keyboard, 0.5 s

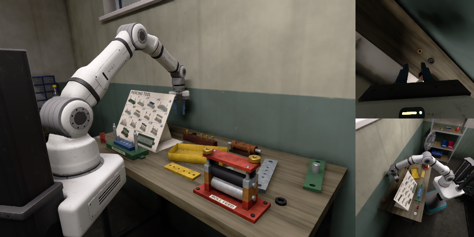R -2 278 1202, -1 100 -1, 100 1 2, 33. Base. Camera 402, -1 25 97, 100 5 0

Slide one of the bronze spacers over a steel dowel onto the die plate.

> d19 f64 w10 e2
